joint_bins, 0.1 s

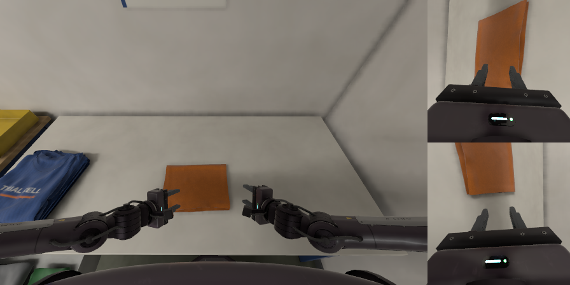R joints 60 69 -121 133 19 -42 -4, 376 -124 911, 63 34 -70, 75 -4 66, 48. L joints 61 75 -120 132 11 -30 0, 362 143 902, 56 -42 -71, -79 -3 -61, 48. Torso joints 807. Base. Head 0 50. Camera 130 1 1513, 64 0 -77, 0 -100 0

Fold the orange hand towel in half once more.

125 126 130 129 131 122 139 111 130 123 132 127 120 119 144 111 128 128 128 128 128 128
